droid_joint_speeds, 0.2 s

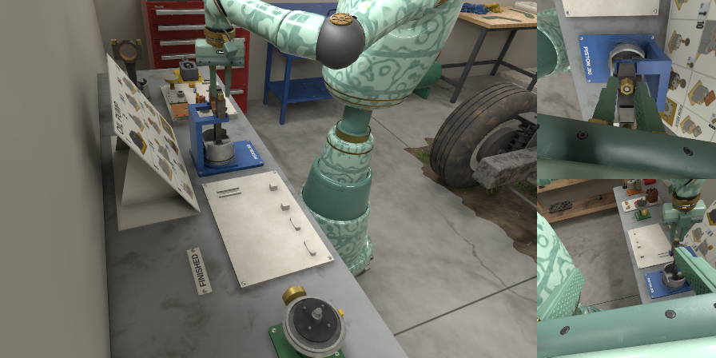R joints 59 42 -43 115 -84 79 -65, 365 -49 450, -17 90 -40, 98 21 6, 110. L joints 70 43 -71 93 114 -117 -2, 478 247 231, 0 0 -100, 100 5 0, 21. Torso joints 514. Base. Camera 460 1061 612, -12 -77 -63, -99 9 8

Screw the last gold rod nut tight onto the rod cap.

[0.00, 0.00, 0.00, 0.00, 0.00, 0.00, 0.00, 0.00, 0.20, 0.05, -0.29, 0.00, 0.03, 0.23, 1.89, 0.81, 0.000, 0.000, 0.000, 0.00]
